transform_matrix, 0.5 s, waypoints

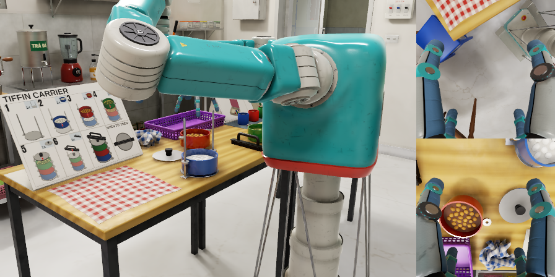R 483 -220 171, -1 -1 -100, 88 48 -1, 126, tips 0 -73 123, 72 0 124, 0 73 123, -73 0 123. L 335 287 324, 0 -1 -100, 1 -100 1, 126, tips 0 73 123, 73 0 123, 0 -73 123, -73 0 123. Base. Camera -107 1008 469, 39 -88 -29, -91 -41 0
right matrix: -0.480 0.877 -0.012 0.483 0.877 0.480 -0.007 -0.220 -0.001 -0.014 -1.000 0.171; gripper: 0.126; thumb: 0.000 -0.073 0.123; index: 0.072 0.000 0.124; middle: 0.000 0.073 0.123; ring: -0.073 0.000 0.123
left matrix: 1.000 0.005 0.003 0.335 0.005 -1.000 -0.010 0.287 0.002 0.010 -1.000 0.324; gripper: 0.126; thumb: 0.000 0.073 0.123; index: 0.073 0.000 0.123; middle: 0.000 -0.073 0.123; ring: -0.073 0.000 0.123
base: 0.000 0.000 0.000

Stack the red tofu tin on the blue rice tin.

right matrix: -0.424 0.906 -0.004 0.530 0.906 0.424 -0.007 -0.305 -0.005 -0.007 -1.000 0.114; thumb: 0.000 -0.074 0.123
left matrix: 1.000 0.005 0.002 0.335 0.005 -1.000 -0.010 0.287 0.002 0.010 -1.000 0.324
